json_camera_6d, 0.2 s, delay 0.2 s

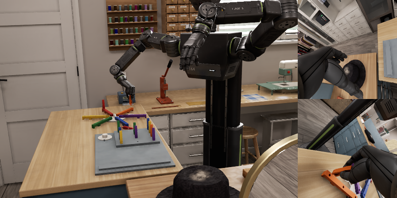R -116 -6 1970, 4 100 4, 84 -1 -54, 2, tips 13 28 104, 14 48 105, 6 38 53, -8 36 47, -18 35 43. L 149 -122 1125, 4 97 24, 63 -21 74, 81, tips 13 10 103, 18 -89 104, 3 -90 105, -11 -90 102, -24 -88 86. Base. Camera 557, -4 -97 -24
{"right": {"position": [-0.116, -0.006, 1.970], "rotation": [0.537, -0.056, 0.842, 0.843, -0.011, -0.539], "gripper": 0.002, "thumb": [0.013, 0.028, 0.104], "index": [0.014, 0.048, 0.105], "middle": [0.006, 0.038, 0.053], "ring": [-0.008, 0.036, 0.047], "little": [-0.018, 0.035, 0.043]}, "left": {"position": [0.149, -0.122, 1.125], "rotation": [-0.773, -0.127, 0.622, 0.634, -0.212, 0.744], "gripper": 0.081, "thumb": [0.013, 0.010, 0.103], "index": [0.018, -0.089, 0.104], "middle": [0.003, -0.090, 0.105], "ring": [-0.011, -0.090, 0.102], "little": [-0.024, -0.088, 0.086]}, "base": [0.000, 0.000, 0.000]}

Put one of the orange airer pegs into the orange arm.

{"right": {"position": [-0.115, 0.005, 1.970], "rotation": [0.549, -0.041, 0.835, 0.836, 0.004, -0.549], "gripper": 0.000, "thumb": [0.014, 0.039, 0.100], "index": [0.015, 0.037, 0.101], "middle": [0.006, 0.038, 0.052], "ring": [-0.008, 0.036, 0.047], "little": [-0.018, 0.035, 0.043]}, "left": {"position": [0.148, -0.122, 1.125], "rotation": [-0.773, -0.128, 0.622, 0.633, -0.213, 0.744], "gripper": 0.081, "thumb": [0.013, 0.010, 0.103], "index": [0.018, -0.089, 0.104], "middle": [0.003, -0.090, 0.105], "ring": [-0.011, -0.090, 0.102], "little": [-0.024, -0.088, 0.086]}, "base": [0.000, 0.000, 0.000]}
